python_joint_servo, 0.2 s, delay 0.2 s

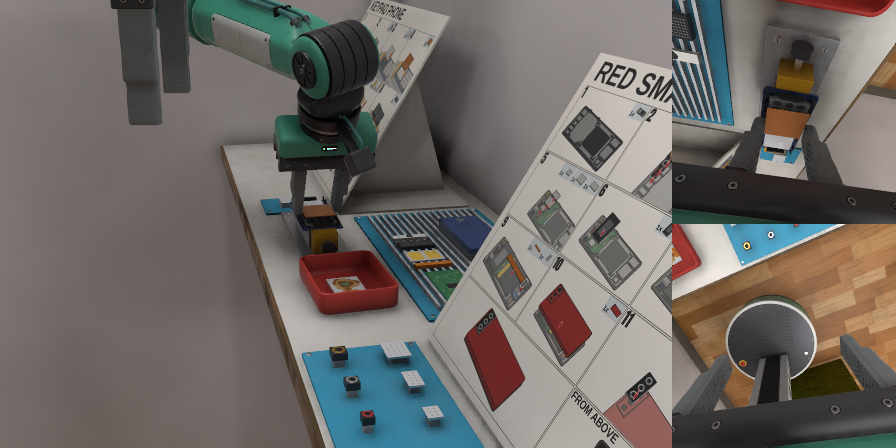R joints 50 43 -74 133 -120 100 -96, 368 -146 256, 0 0 -100, 0 -100 0, 110. L joints 32 27 -65 90 29 -108 -25, 476 221 56, -10 45 -89, -98 -21 0, 38. Torso joints 846. Camera 482 -724 356, 2 94 -33, 100 -2 0
right.servo_j([0.874, 0.749, -1.298, 2.329, -2.090, 1.741, -1.677])
right.gripper.move(0.110)
left.servo_j([0.557, 0.476, -1.127, 1.579, 0.511, -1.888, -0.434])
left.gripper.move(0.038)
torso.move(0.846)

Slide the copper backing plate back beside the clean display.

right.servo_j([0.874, 0.748, -1.298, 2.330, -2.090, 1.742, -1.676])
left.servo_j([0.549, 0.539, -1.117, 1.656, 0.507, -1.891, -0.434])
left.gripper.move(0.035)
